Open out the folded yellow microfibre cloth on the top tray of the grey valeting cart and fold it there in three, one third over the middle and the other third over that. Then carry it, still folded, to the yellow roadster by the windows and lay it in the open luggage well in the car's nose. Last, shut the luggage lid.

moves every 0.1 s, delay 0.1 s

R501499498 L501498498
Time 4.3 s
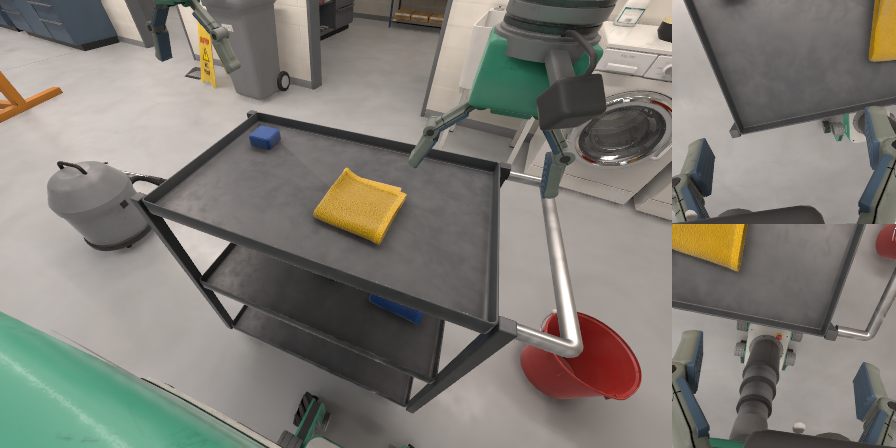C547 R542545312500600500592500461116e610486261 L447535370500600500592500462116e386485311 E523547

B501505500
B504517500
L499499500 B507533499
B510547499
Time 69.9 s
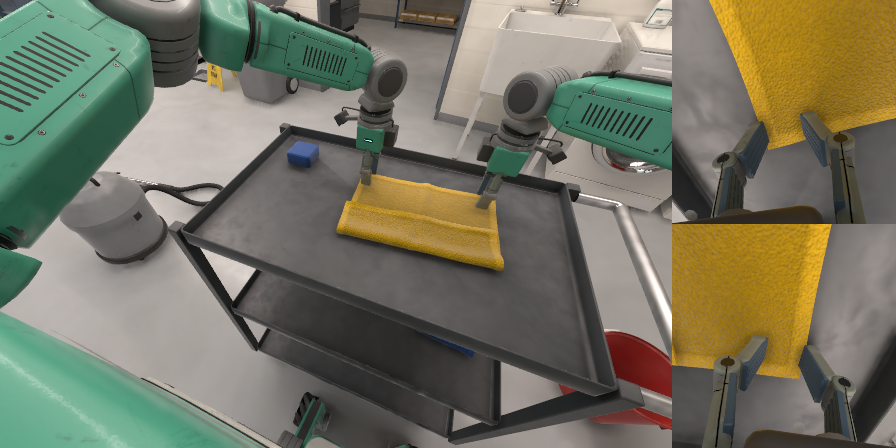C547 R582597360500600500538500592032e607531279 L522597379500600500461500408032e450515341 E523547

R500504497500500500490 L499504497500500500490
R500504496500500500490 L499504497500500500490
hold
R500503498500500500490
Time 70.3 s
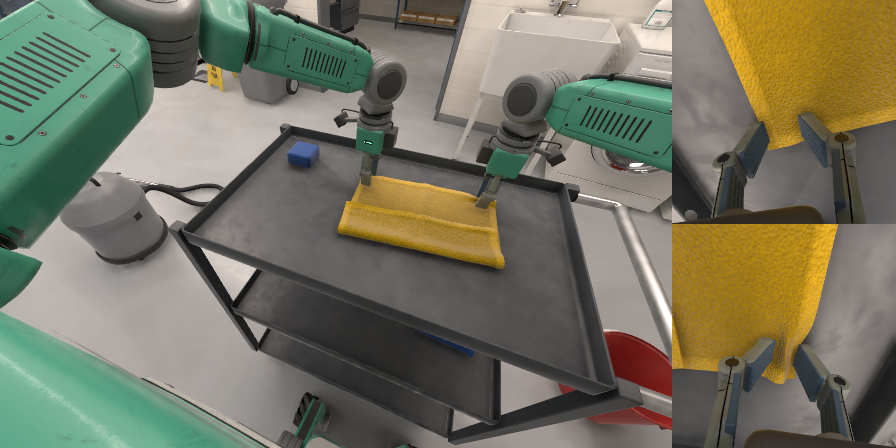C547 R582597360500600500538500592021e608532280 L522597379501600501461501408031e450515341 E523547

R500503498500500500490
R500503498500500500490
L499503498500500500490
R501503499500500500493 L499503498500500500490
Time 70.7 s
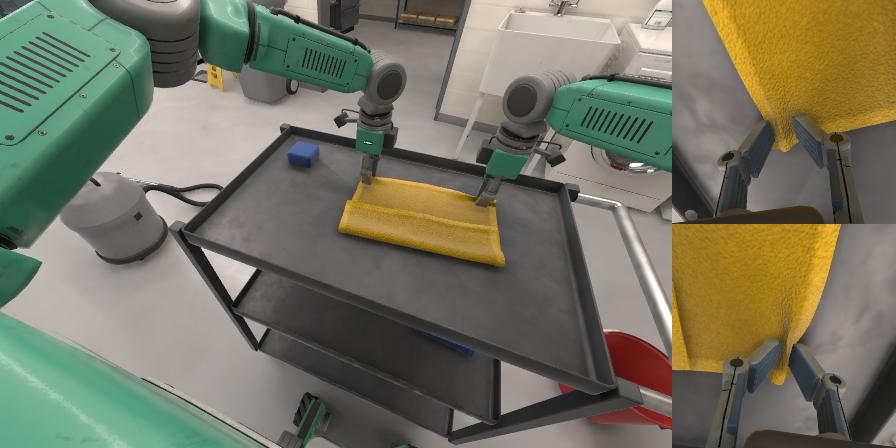C547 R581597360500600500539500592012e608532280 L522597379501600501461501408022e450515341 E523547

R501503499500500500493 L500503498499500501490
R501503499500500500493 L500503499499500501490
R501503499499500500495 L500503499500500500493
L500503499500500500494
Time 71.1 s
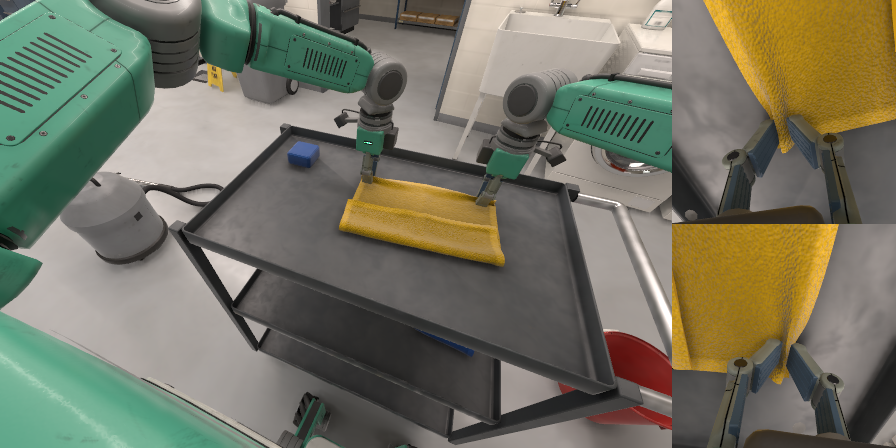C547 R582597360500600500539500592006e608532280 L522597379500600500461500408008e450515341 E523547

hold
hold
R500499497e500503500 L499498498
R500493495e503501498 L498493496e497500501
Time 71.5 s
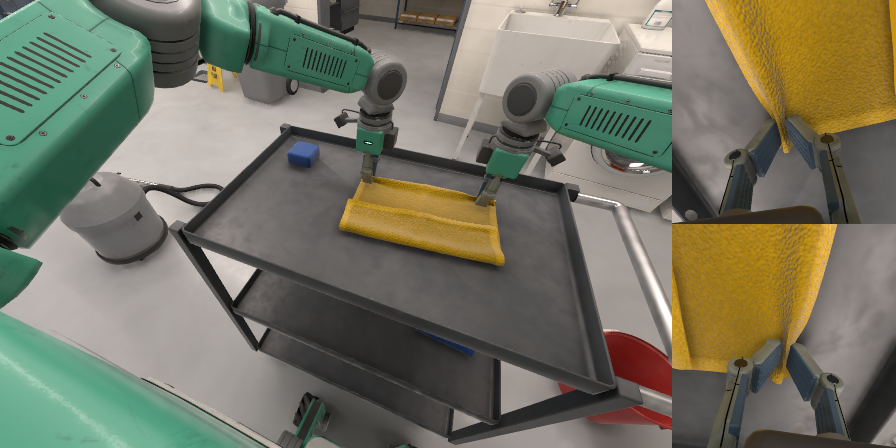C547 R582597360500600499538501592006e608532280 L522597379500600500461500408006e450515341 E523547

R500487492e506495496 L497487493
R498480490e506492496 L497481490
R497477486 L495476487
R496478483 L494477483
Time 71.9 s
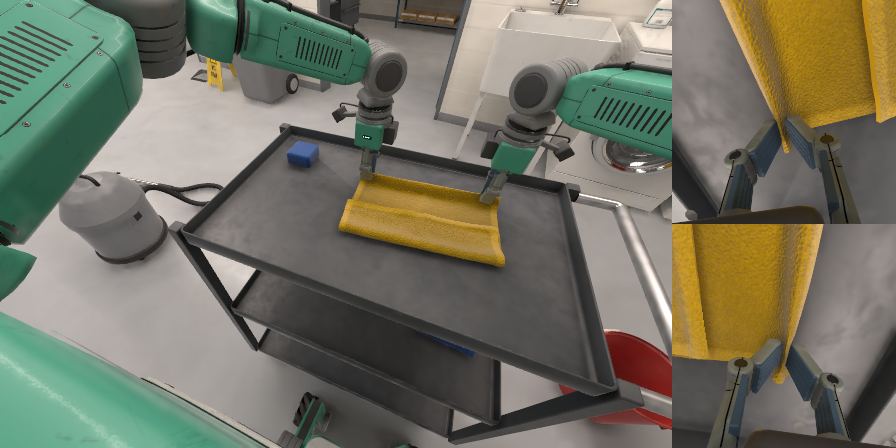C547 R581592357500600499539501592006e610529278 L520592376500600500461500408006e447512340 E523547

R495481479 L493481479
R494484475501500499500 L492485476
R492490472503500499500e519492486 L491490473503500499500
R491495470505500498500e520495485 L491494471506500498500
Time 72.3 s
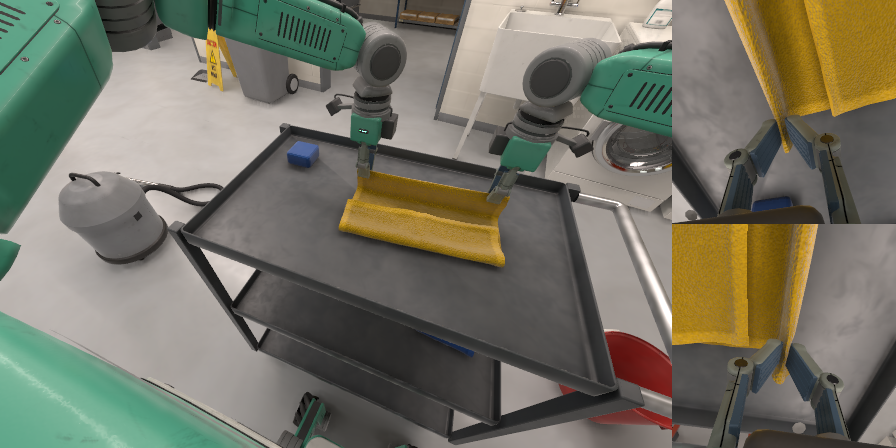C547 R578585348501600501538499592006e617524273 L517585368500600501461501408006e442505339 E523547

R491498469508500497500e520497485 L490497470508500496500
R491498470510500496500 L490499470509500496500e484486495
R491500472510500496500 L491501472509500496500e488488495
R492503474508500496500 L492503475508500497500e493490495
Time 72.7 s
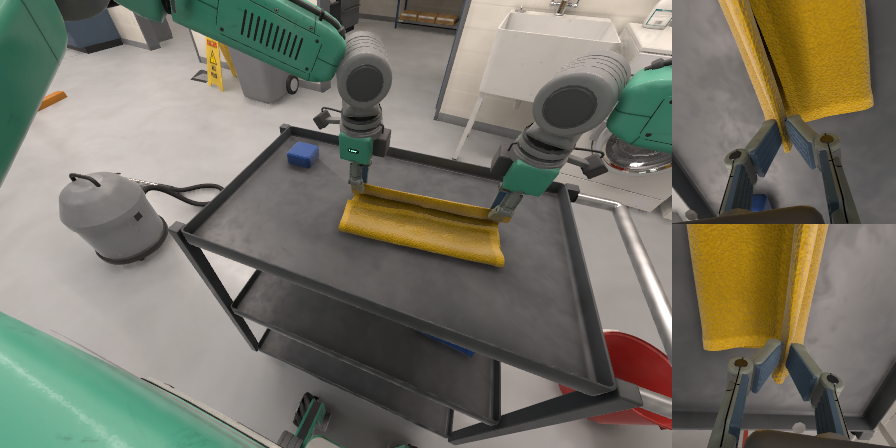C547 R575585336505599513538486591006e626521266 L514585356506599513461514409006e434498336 E523547

R494507478507500497500 L493506478508500497500e497493496
R495508482507500497500 L494508481508500497500e500494497
R496510485507500497500 L495510485507500497500
R497509488506500497529 L497509489506500497529
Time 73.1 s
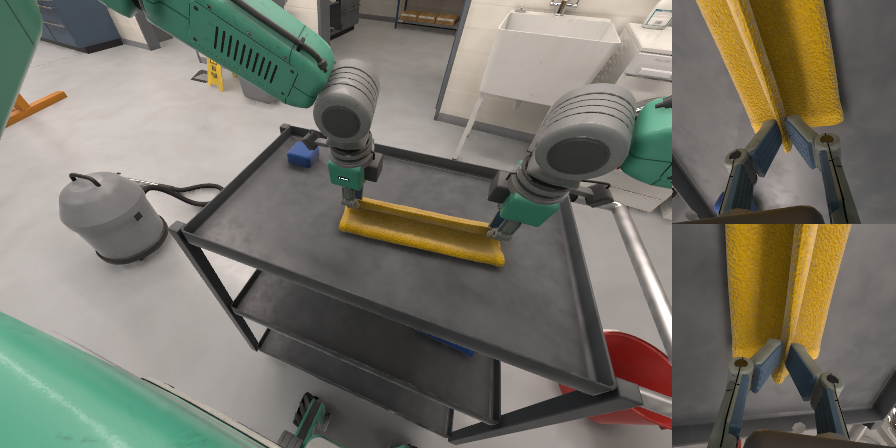C547 R572588328510597524537474589006e630520262 L511588347510596524463527411006e432493334 E523547

R498505492504500498500 L497505493
R498500494 L498500494
R498495493 L497496493
R497493491 L497493490
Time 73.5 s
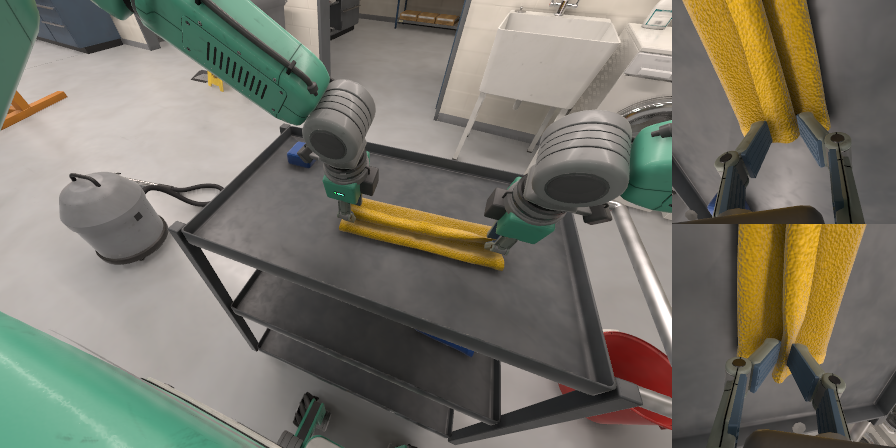C547 R571590325512595528537469588018e631520261 L510590345512595528463531412035e432492334 E523547

R497491490499500501500 L497490489
R497490491497500501503 L497489491498499501503
R496488495493503503500 L497488495493497503500
R496486499489506506504 L496486500487494504503
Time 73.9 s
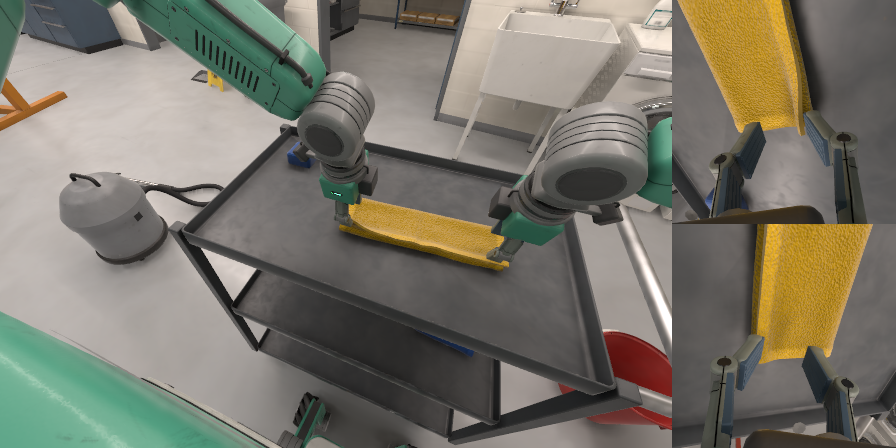C547 R570587322511596526537472589038e632518260 L509587341511596527464529411038e431490332 E523547

R494484503483511510500e492504509 L495485503481489505500
R493484504480514512503e490508512 L494485503477486506504
R493487504481517511500 L495486503479483505500
R494490504486519508500 L497490502484481504500
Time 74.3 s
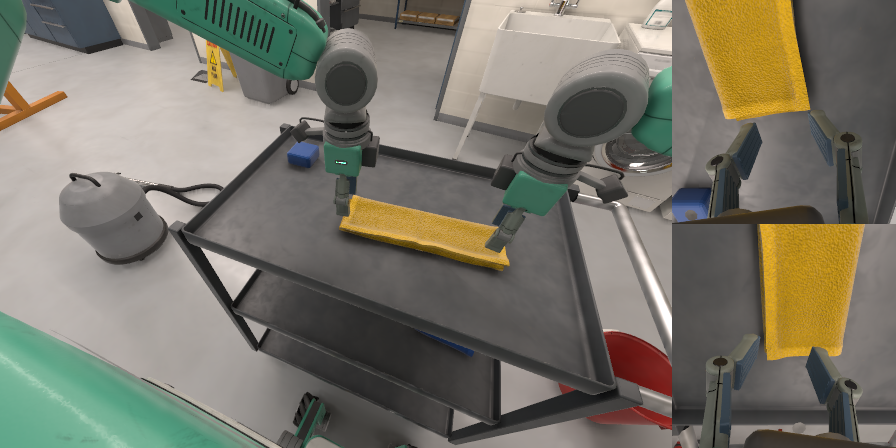C547 R568581323499600501554500584045e629518263 L507581342502600500478501402045e428492333 E523547

R495494503493522504500 L499494501492478503500e504505503
R498497502498525500504 L501497501498475502503e505500500
R499499502500530498500 L502499501502470501500
R499499503501534497500e498498501 L503499501503466502500
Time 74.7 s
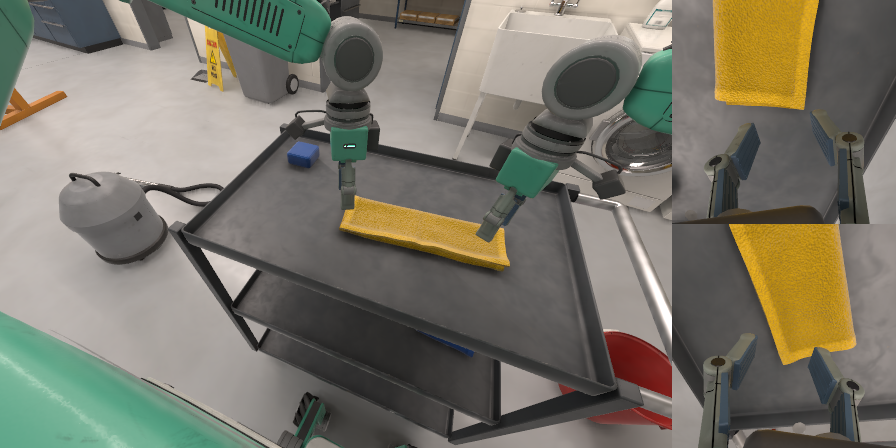C547 R566579325493600493578510562049e626518265 L507579344500600490511490401048e429493334 E523547

R499499503501537496500 L504499501503463502500
R500500503501538496503 L504499501503462502504e512489494
R500499503501538496500 L503499501503462502500e512489493
R500499502502537497500 L503499501503463501500
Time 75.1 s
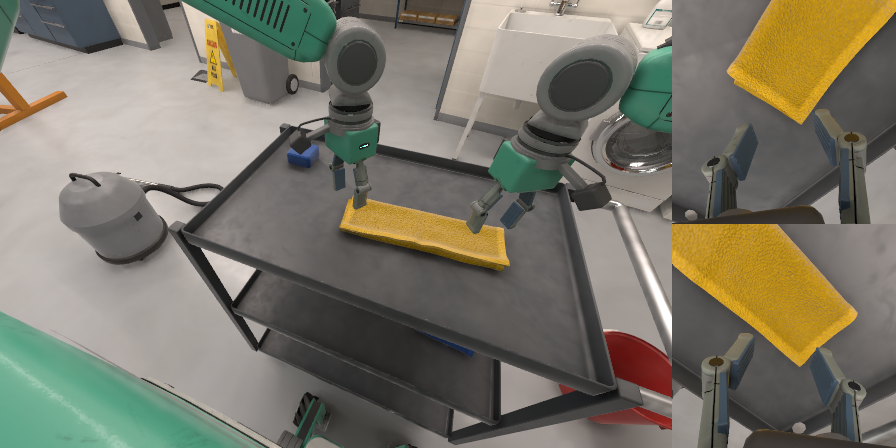C547 R566579326496600497599505514052e625515265 L508580344501600495560495420052e432488331 E523547

R500499501501533497500e495496503 L503499500503467501500
R500499501501528497504 L503499500503472501504
R499500501501520498500 L502499500502480501500
R500499500501513499500 L501499500501487501500
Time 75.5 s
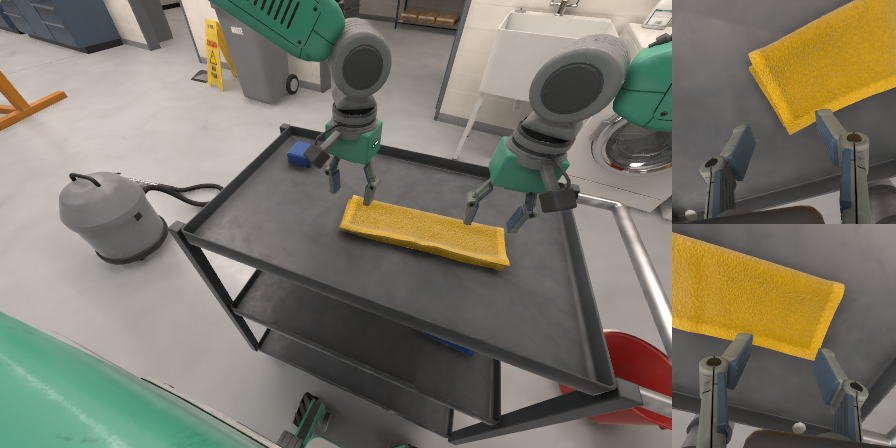C547 R566580328500600499595500470056e623512266 L509580345501600500589499454056e438482327 E523547

R500498499500507500500
L500499499500498500500
hold
hold
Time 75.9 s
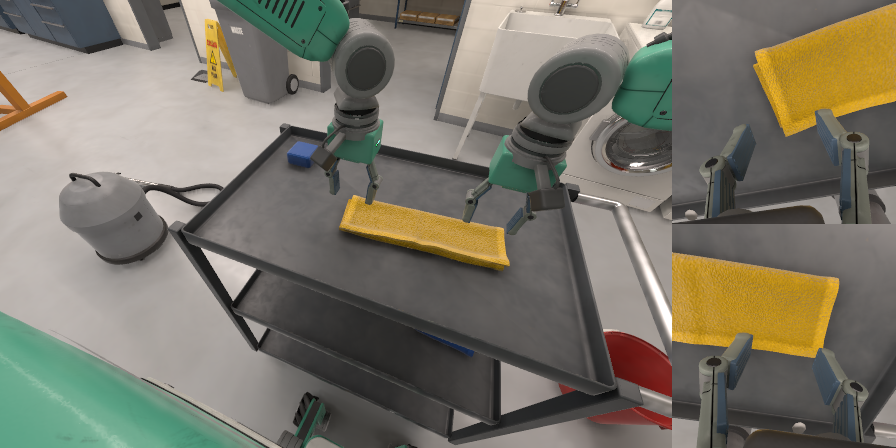C547 R566580328500600500592500461056e622511266 L509580345500600500592500461056e440480326 E523547

R502504500500499500500 L503503500500499500500e504507505
R504510500500498500500 L507509501500498500500e510510507
R507517501500496500500 L512516502500497500500e517513508
R509521502500496500500 L515520503501496500500e521515507
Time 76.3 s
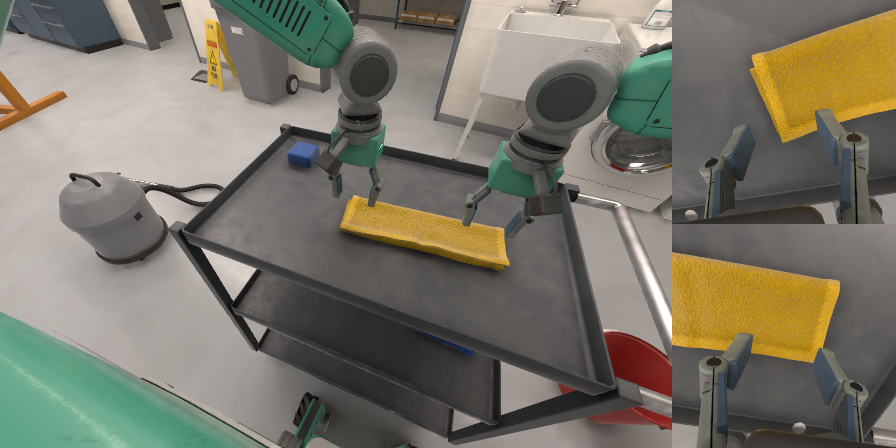C547 R567583328500600499593500463056e623512266 L511583346500600500593500463056e441482327 E523547

R508522502500496500500 L513521503501496500500
R506520501 L510520502500497500500
R503517500 L505517501
R500515499501499500500e501511502 L501514499
